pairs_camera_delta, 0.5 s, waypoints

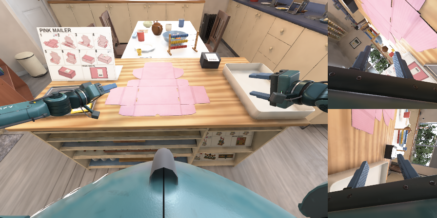R 349 -94 474, -32 -33 89, -34 -83 -43, 64. L -247 -95 563, 46 -39 80, -77 26 57, 51. Base. Head 0 48. Camera 1273, 0 -67 -74

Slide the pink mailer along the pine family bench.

R: position x=-45 y=-13 z=+9 rotation rx=+26.9 ry=+3.4 rz=-34.7 grip=-9 | L: position x=+7 y=-10 z=+2 rotation rx=+17.7 ry=-8.0 rz=+23.7 grip=-9 | base forward=+0 left=+0 turn_left=+0.0
